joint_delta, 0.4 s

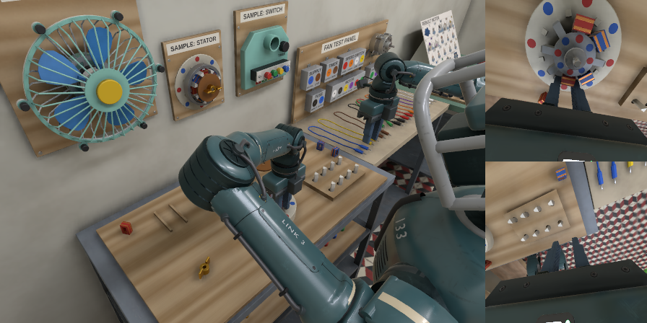R joints 133 71 -111 114 -70 102 -129, 369 -331 157, 0 0 -100, -15 -99 0, 24. L joints 122 10 -117 97 -59 68 74, 412 -2 64, 0 0 -100, 1 -100 0, 21. Torso joints 294. Base. Camera 39 463 642, 60 -54 -59, -67 -74 -1

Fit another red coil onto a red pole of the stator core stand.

L500500500499500501499515 B500500500
